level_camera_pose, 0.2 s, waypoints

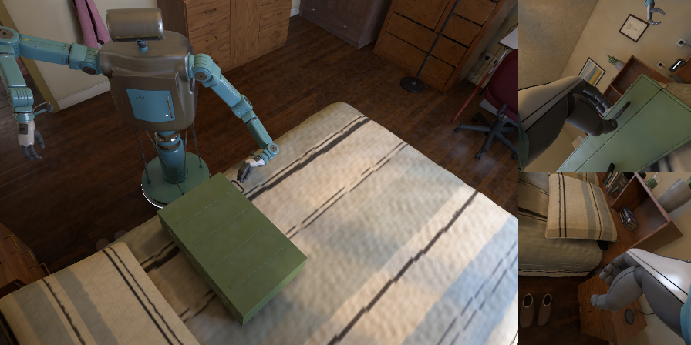R -806 1046 867, 0 100 7, 1 7 -100, 36, tips 15 21 124, 21 72 125, 4 72 125. L 10 1264 933, -44 55 -71, 42 82 38, 26, tips 15 -27 124, 21 -67 126, 4 -67 126. Base. Camera 1409, 6 79 61, 100 -7 0
R299762467500600507501507400036t500500500i500500500m500500500 L502816483456555429542582538026t500500500i500500500m500500500 B500500500

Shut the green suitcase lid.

R299761467500600506501506400037t500499501i500501500 L504814487456556430542582539045t500512500i500488500m500488500
